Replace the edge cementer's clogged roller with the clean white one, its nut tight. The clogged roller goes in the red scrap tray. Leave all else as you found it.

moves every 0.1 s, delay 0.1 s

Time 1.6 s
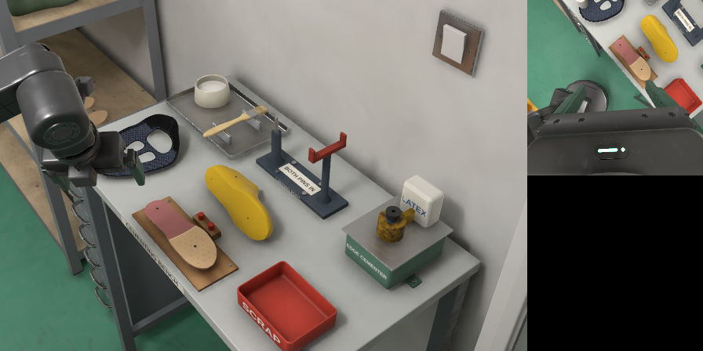C541 R436679448505590543600494502110e342637407

hold
R499498500
R499494500e500494500
R500488501e500488500
R500483501e500482500
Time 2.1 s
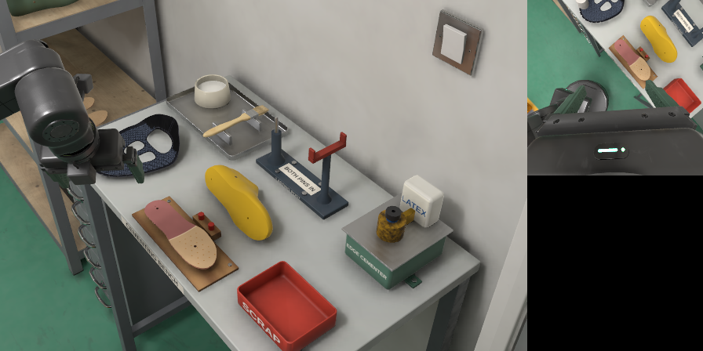C541 R436677448505590543600494502110e342636407

R500479500e500480500
R499474500e500479500
R499475500e501479500
R500478501e500479500
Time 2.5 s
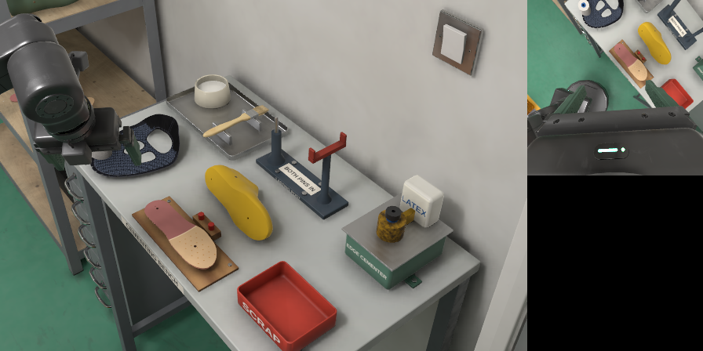C541 R436667448505590543600494502110e342628407

R500479501e500479500
R500479500e500479500
R499479500e500479500
R499480500e500479500
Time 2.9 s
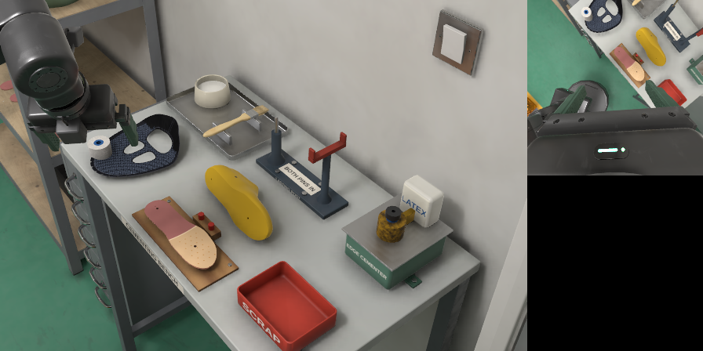C541 R436658448505590543600494502110e342618407

R500480501e500479500
R500479501e500479500
R500479500e500479500
R499479500e500479500
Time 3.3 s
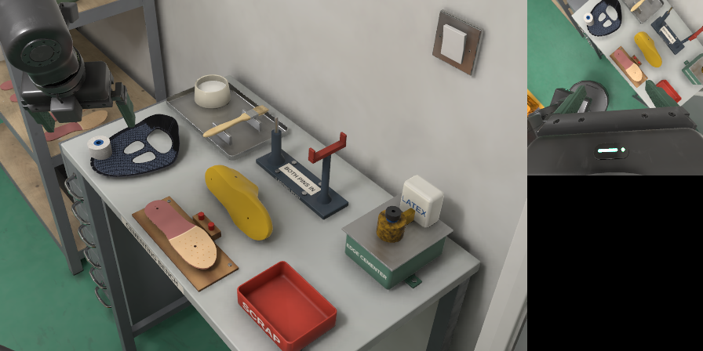C541 R436649448505590543600494502110e342609407

R499479500e500479500
R499479501e500479500
R500479501e500479500
R500479500e500479500
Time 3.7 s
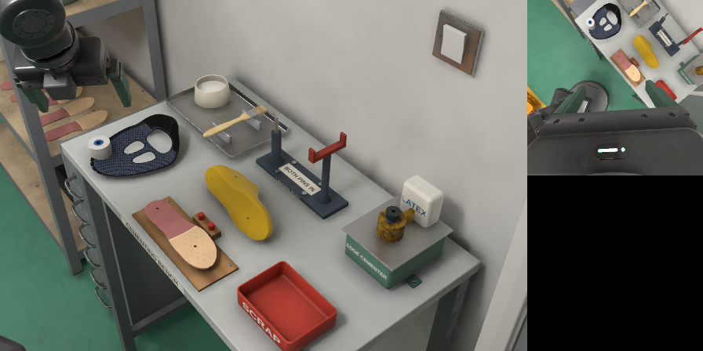C541 R436639448504590543600494502110e342600407

R500481500e500479500
R499484500e499479500
R499489501e499484500
hold
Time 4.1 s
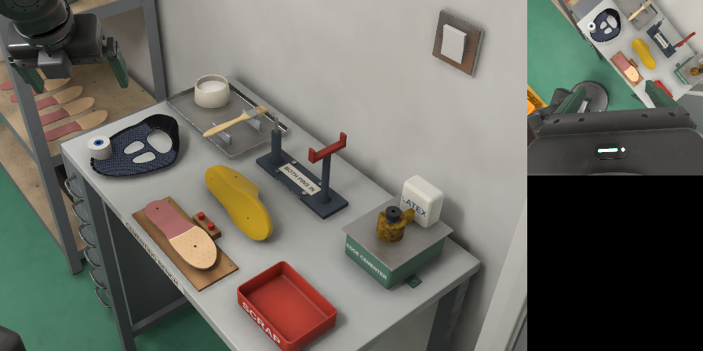C541 R436632448505590543600494502110e342591407

hold
hold
hold
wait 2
B499495500
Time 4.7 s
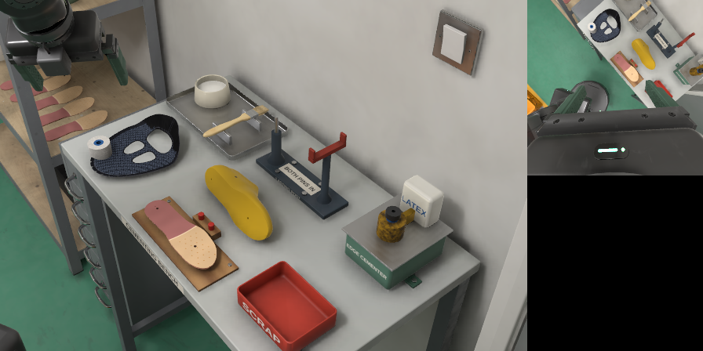C541 R436631448505590543600494502110e342589407

B497484500
B494471500
B492460500
B490452500
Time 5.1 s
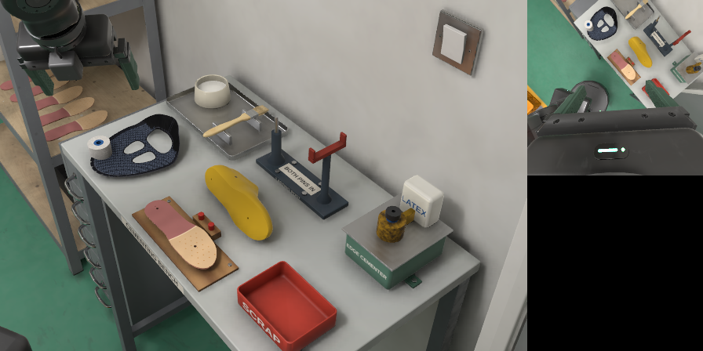C541 R442631443505590543600494502110e347589404

B488445500
B487439499
B487436499
B487437500
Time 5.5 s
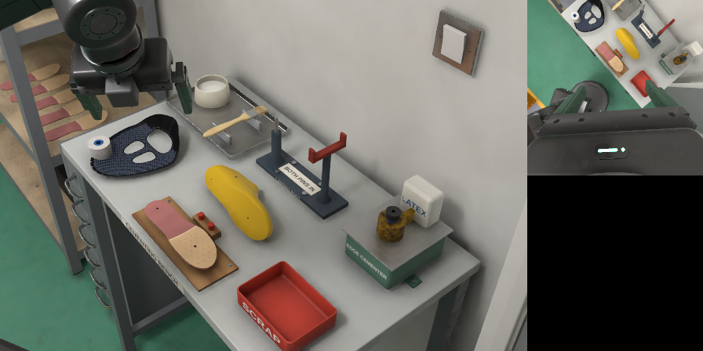C541 R463631428505590543600494502110e366589390

B487440500
B488444500
B490451500
B492460500
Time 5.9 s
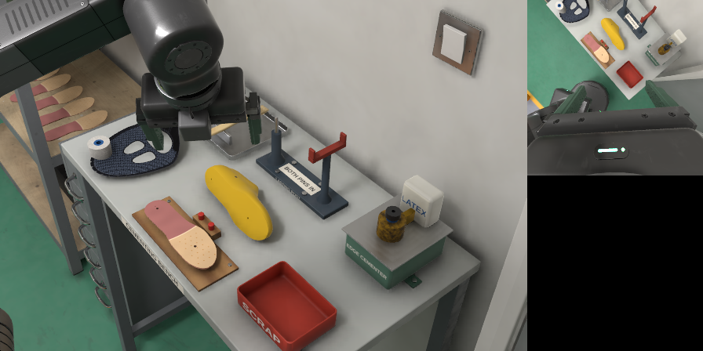C541 R485631412505590543600494502110e388589374

B494471499
B496483500
hold
hold
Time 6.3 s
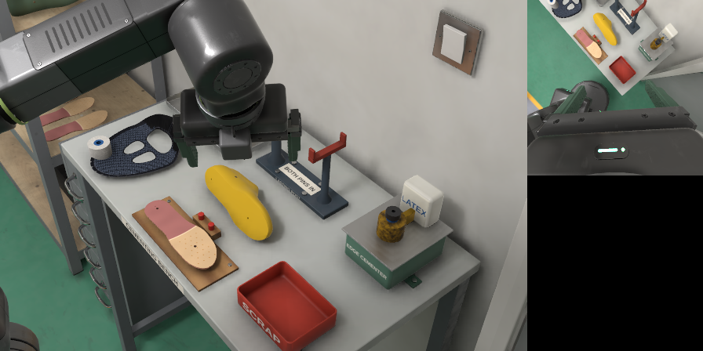C541 R494631406504590543600494502110e399589366

hold
hold
hold
hold
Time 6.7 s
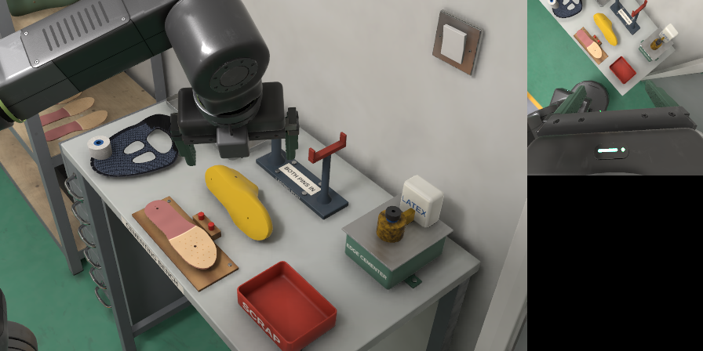C541 R493631406505590543600494502110e399589366

hold
R505506506499501501497
R512512513498503502492
R521519522496504503500
R526524527495505503485
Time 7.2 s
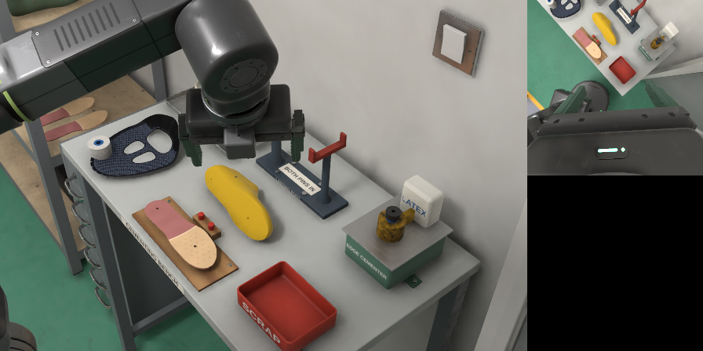C541 R496634408504591542600496500110e402589367

R529528530494507503500
R530529531494507503494
R531529532494507503500
R531530532494507503494
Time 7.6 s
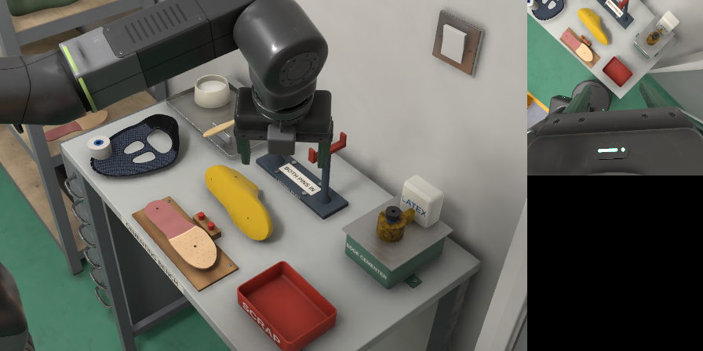C541 R509645420502594534600501491089e418589373

R531529531494507503500
R530529531494507502493
R530529531494508502500
R530528531495508502494
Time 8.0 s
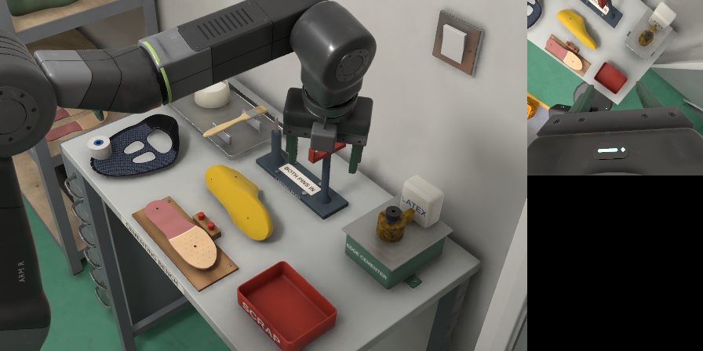C541 R523658434501597524598504480076e436593385

R530528531495507501500
R530528531494507501494
R530529531494507501500
R530529530494507500494
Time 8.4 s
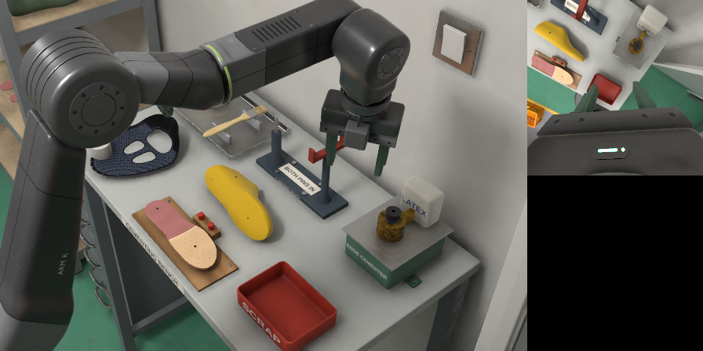C541 R537671447500599516595505469064e453602399

R528531529494508500500
R526533526494508500495
R520535519494507500500
R513535512495507499500
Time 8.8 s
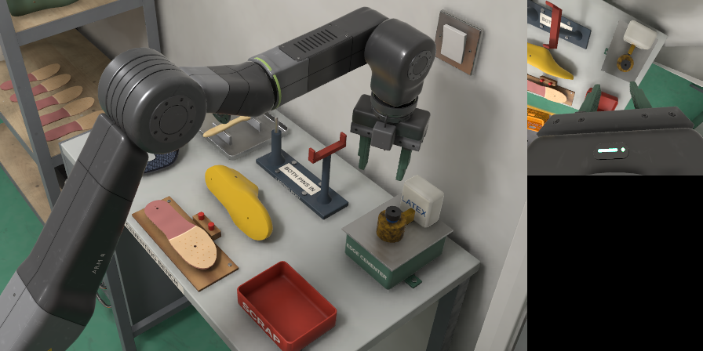C541 R550685460499600506591503458053e468617414

R505527506497505499500
R501517502498503499500
R499507499
hold
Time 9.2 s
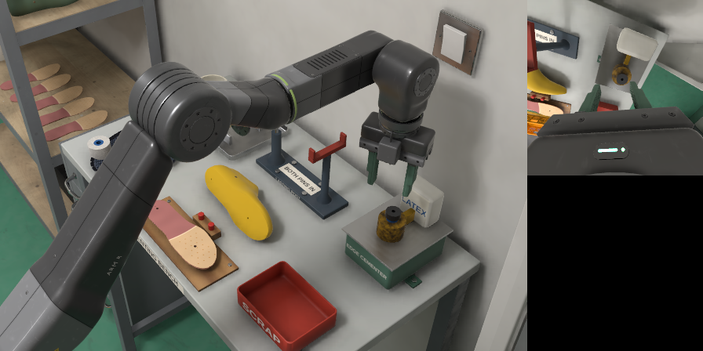C541 R554697463500600500587500451053e473624420

hold
hold
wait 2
R497498499
hold
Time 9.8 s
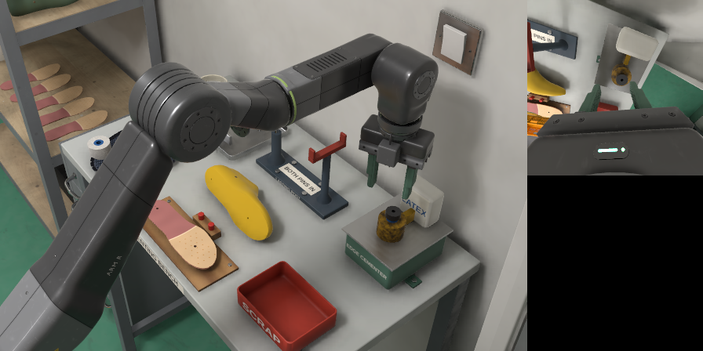C541 R554698463500600500587500451053e473625420

hold
hold
R502508497
R506518494500500500494
R507525493
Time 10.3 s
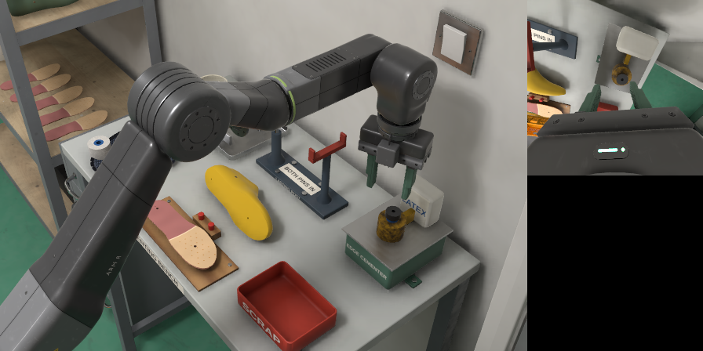C541 R554699463500600500587500451053e473625420

R505525494500500500487
R502521496
R500515498
R499508499
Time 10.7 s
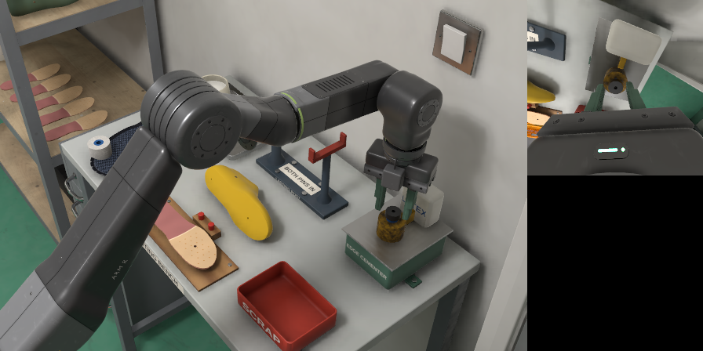C541 R557710460500600500587500451040e477628420

hold
hold
R498499500500500500475
hold
hold
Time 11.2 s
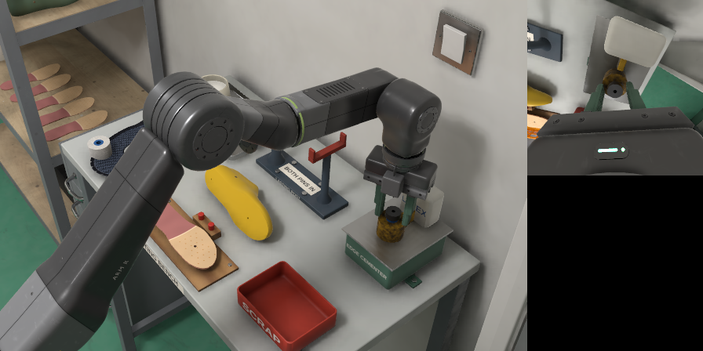C541 R557712460500600500587500451040e477628420

R499498499
hold
hold
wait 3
R498498499500478500500
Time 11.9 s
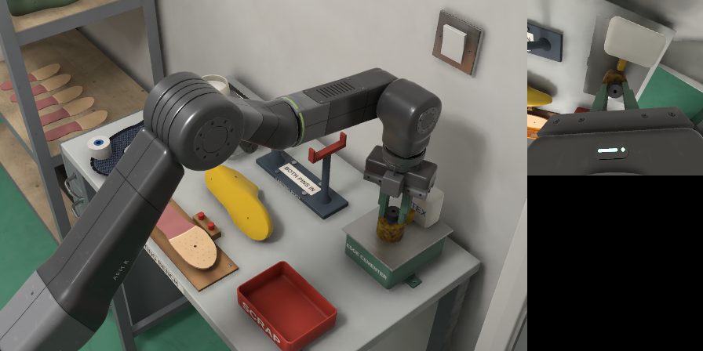C541 R557712460500600500587500451025e477628420

R498498499500456500500
R498498500500446500500
R498498500500444500500
R498498500500443500500
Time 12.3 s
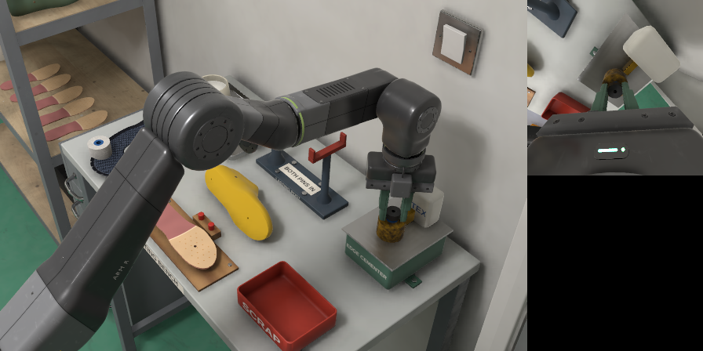C541 R557712460500600500600500500025e477628420

R498498499500443500500
R498498499500443500500
R498498499500444500500
R498498499500444500500
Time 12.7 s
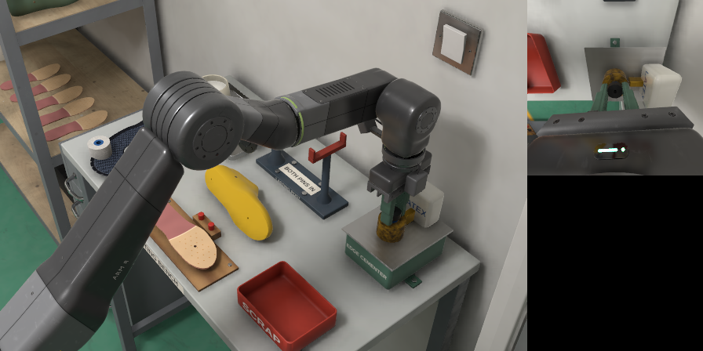C541 R557712460500600500567500574025e477628420

R498498499500444500500
R498498499500444501500
R498498499500443501500
R498498499500443500500
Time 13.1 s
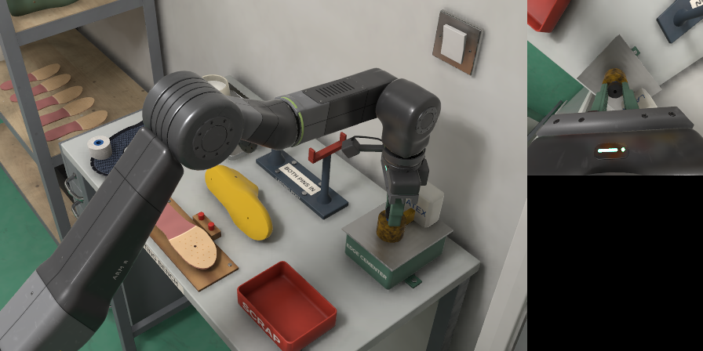C541 R557712460500600500490500600025e477628420

R498498499500444500500
R498498499500444500500
R498498499500444500500
R498498499500444500500
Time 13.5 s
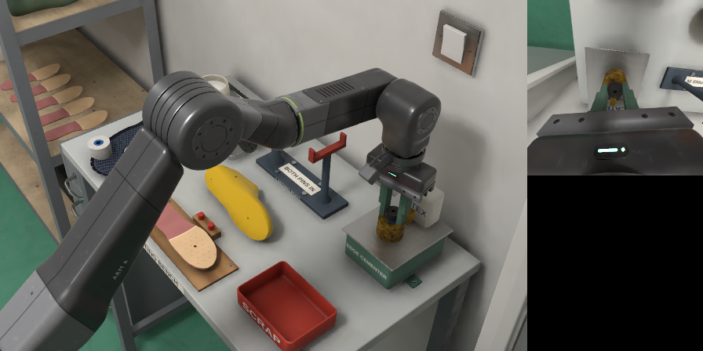C541 R557712460500600500419500559025e477628420

R498498499500444500500
R498498499500444500500
R498498499500444500500
R498498499500444500500
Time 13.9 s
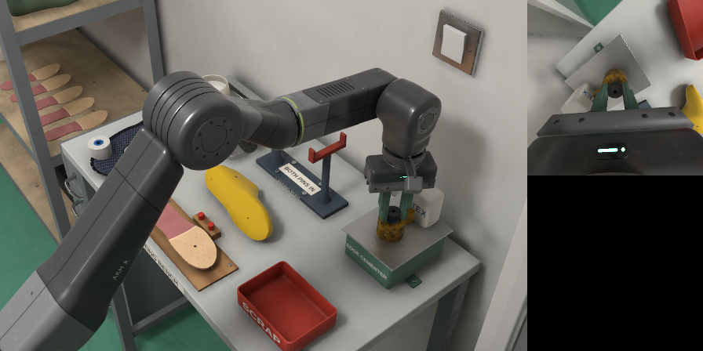C541 R557712460500600500402500479025e477628420

R498498499500444500500
R498498499500444500500
R498498499500444500500
R498498499500445500500
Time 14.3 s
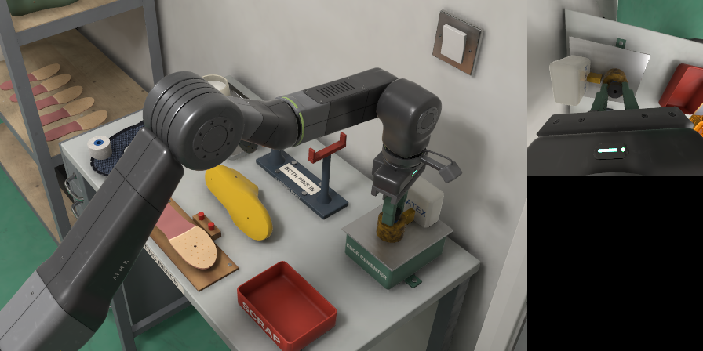C541 R557712460500600500450500413025e477628420

R498498499500447500510
R498498499500461500500
R498498499500478500500
R499499500500491500500
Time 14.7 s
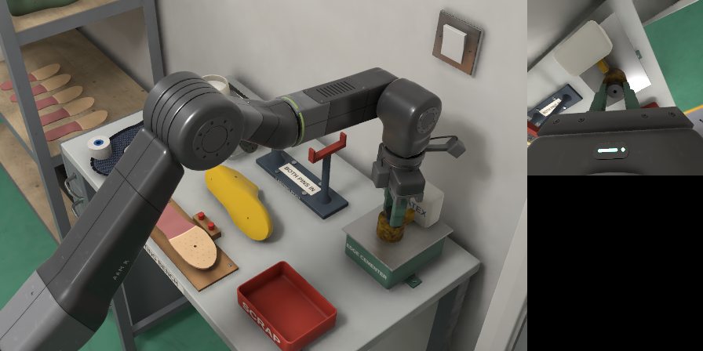C541 R557712460500600500520500402035e477628420

hold
hold
hold
hold
hold
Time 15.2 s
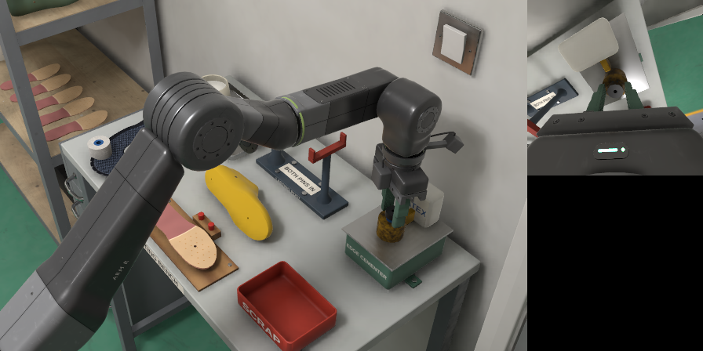C541 R557712460500600500528500404035e477628420

R499499499500523500500
R499499499500546500500
R498499499500555500500
R498498500500556500500
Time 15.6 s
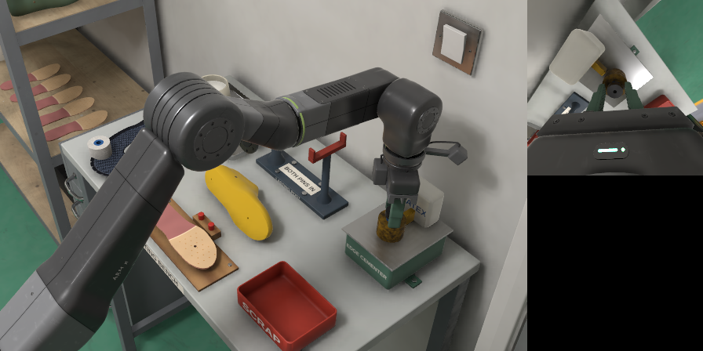C541 R557712460499600500485500401035e477629420

R499498500500556499500
R499499500500556500500
R499499499500556500500
R499499499500556500500
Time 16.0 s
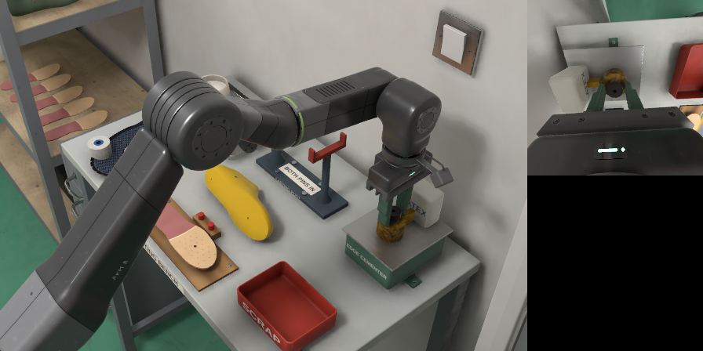C541 R557712460500600501416500445035e477628420

R499499499500555500500
R499499500500555500500
R499499500500556500500
R498499500500556500500
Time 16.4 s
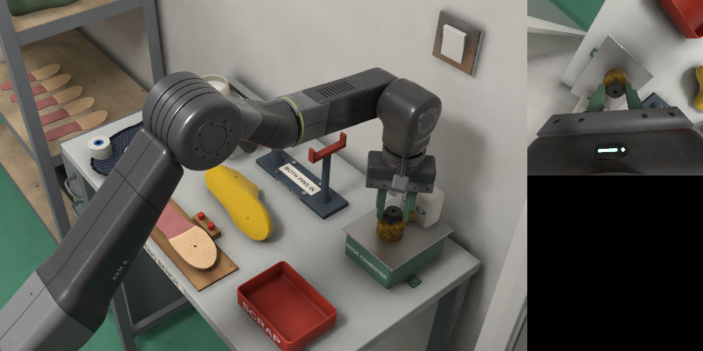C541 R557712460500600500403500525035e477628420

R498499499500556500500
R499499499500556500500
R499499499500556500500
R499499500500556500500
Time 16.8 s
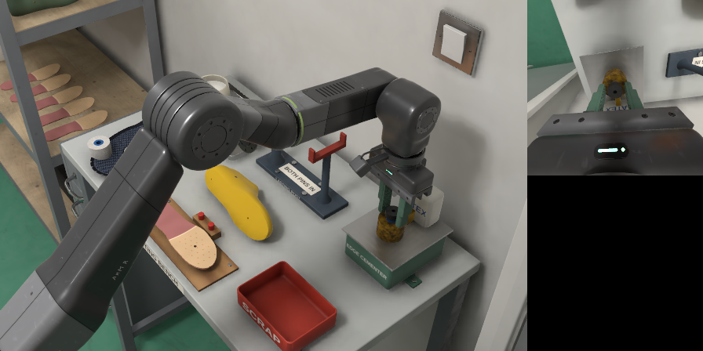C541 R557712460500600500453500589035e477628420

R499498500500556500500
R498498499500556500500
R498499499500556500500
R499499499500556500500
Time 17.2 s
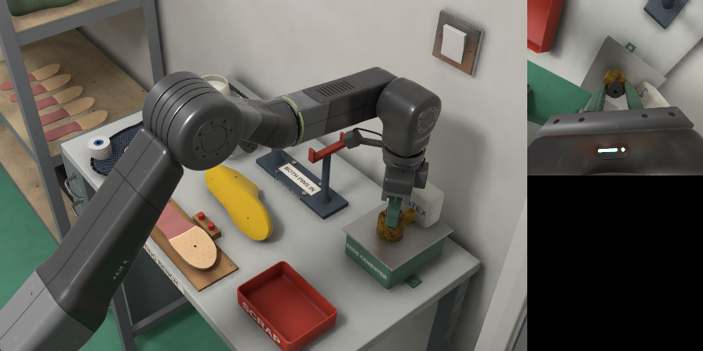C541 R557712460500600500535500594035e477628420

R499499500500556500500
R499499500500556500500
R498499499500555500500
R498499499500555499500
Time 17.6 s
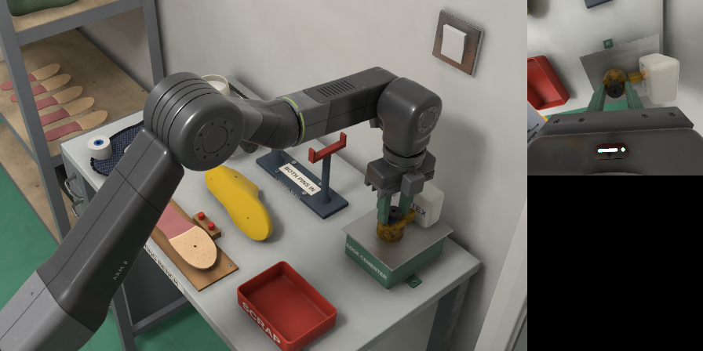C541 R557712460500600500593501537035e477629420

R499499499500556499500
R499499500500553500485
R499499500500539500500
R499499500500522500500
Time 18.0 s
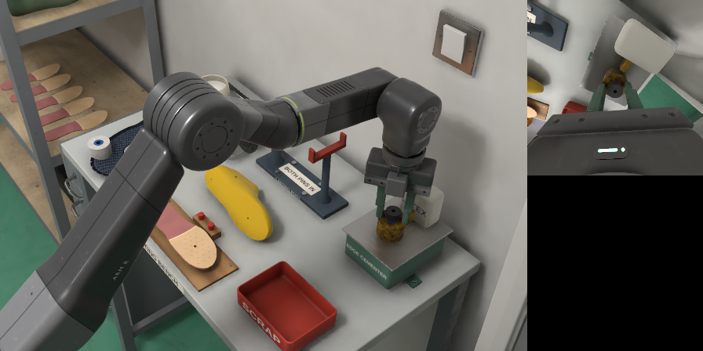C541 R557712460500600500592500461032e477628420

R498499499500509500500
hold
hold
R498499499500500500500
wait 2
R498498499500478500500
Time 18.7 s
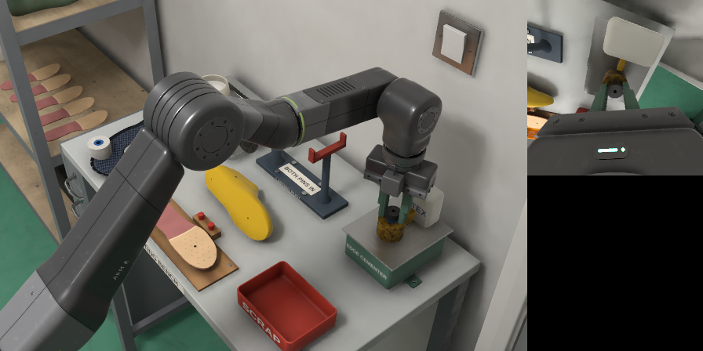C541 R557712460500600500586500449027e477628420

R498498499500456500500
R498498499500446500500
R499498499500444500500
R499498499500443500500
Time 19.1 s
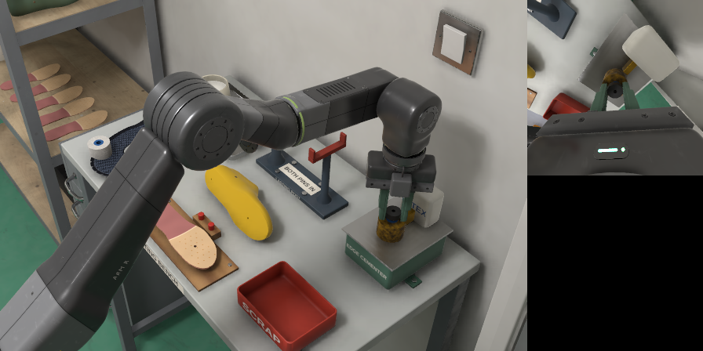C541 R557712460500600500600500498027e477628420

R498498499500443500500
R498498499500444500500
R498498499500445500500
R498498499500444500500
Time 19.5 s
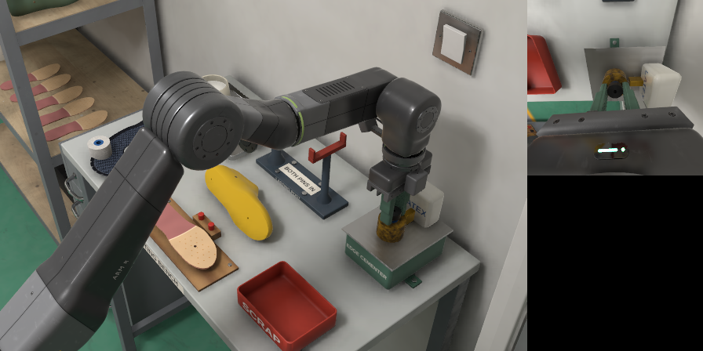C541 R557712460500600500568500573027e477628420

R498498499500444500500
R498498499500444500500
R498498499500444500500
R498498499500444501500
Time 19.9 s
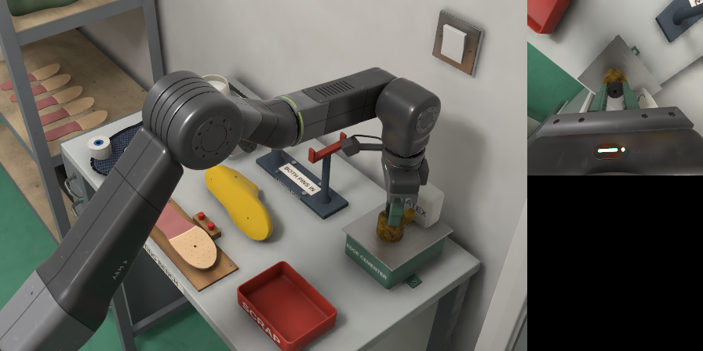C541 R557712460501600500492500600027e477628420

R498498499500444501500
R498498499500444500500
R498498499500444500500
R498498499500444500500
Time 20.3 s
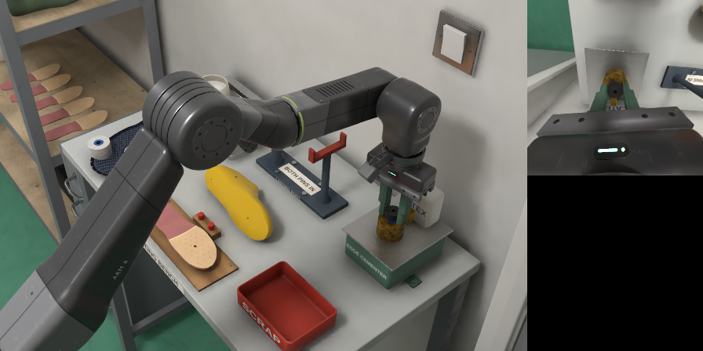C541 R557712460500600500420500561027e477628420

R498498499500444500500
R498498499500444500500
R498498499500444500500
R498498499500444500500
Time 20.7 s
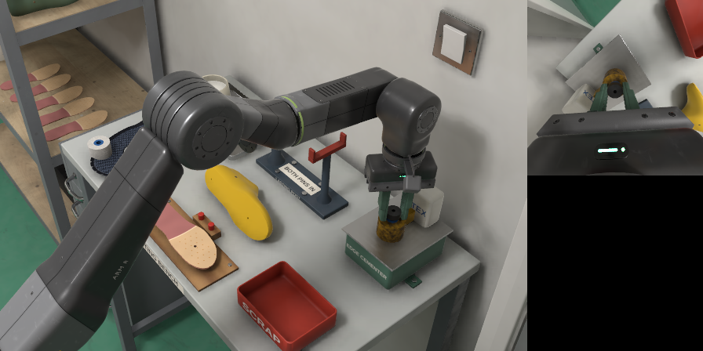C541 R557712460500600500402500482027e477628420

R498498499500444500500
R498498499500444500500
R498498499500444500500
R498498499500444500500
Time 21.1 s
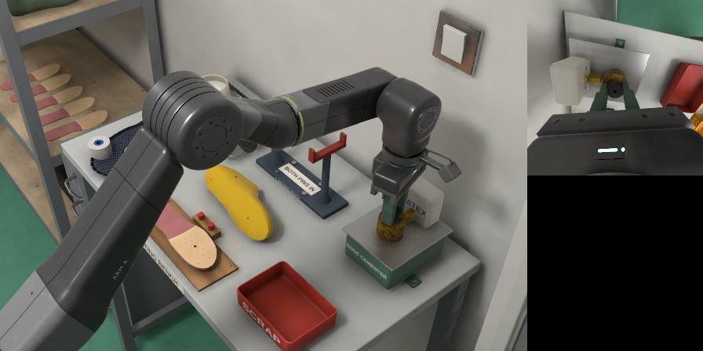C541 R557712460500600500448500415027e477628420

R498498499500447500510
R498498499500462500508
R498498499500478500500
R498498499500490500500
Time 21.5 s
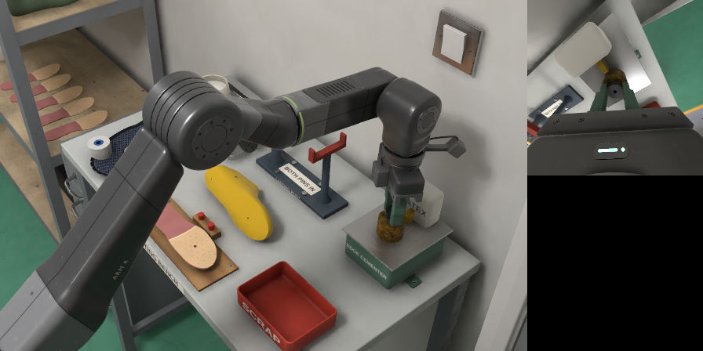C541 R557712460500600500518500402027e477628420

R499499500
hold
hold
hold
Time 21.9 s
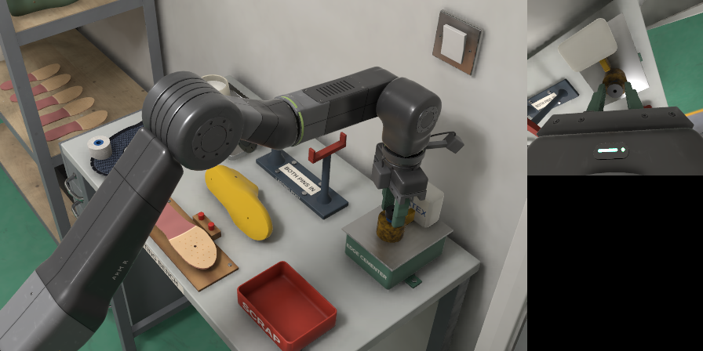C541 R557712460500600500526500404035e477628420

hold
R499499499500522500500
R499499499500544500500
R499499500500554500500
R498499500500555500500
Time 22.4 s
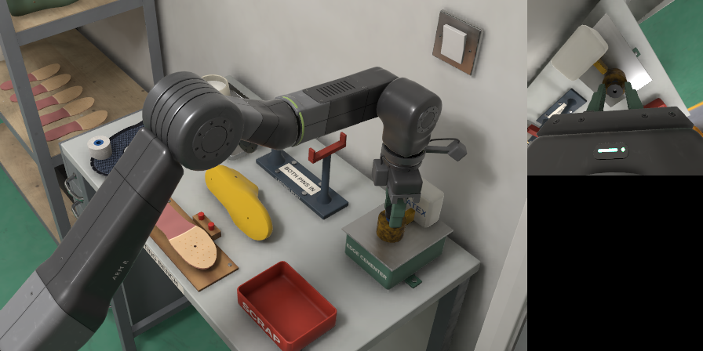C541 R557712460500600500495500400035e477628420

R498499500500556500500
R499499499500556500500
R499499499500556500500
R499499499500556500500
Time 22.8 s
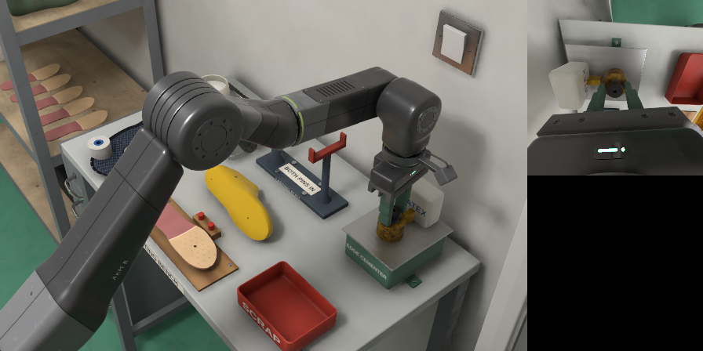C541 R557712460500600500423500437035e477628420

R499498500500556500500
R499498500500556500500
R498499499500556500500
R498500499500556500500
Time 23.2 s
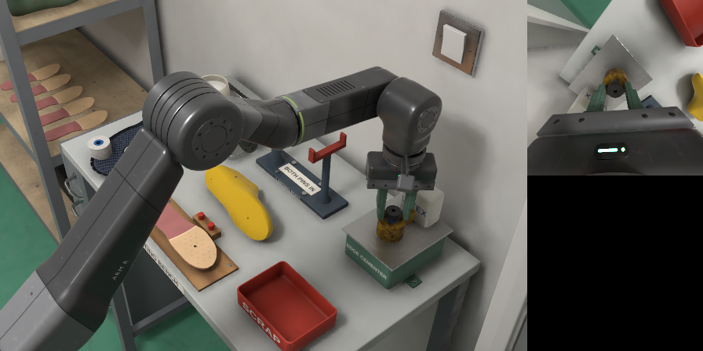C541 R557712460500600500401500515035e477628420

R499499500500556500500
R499499500500556500500
R499499499500556500500
R499499499500555500500
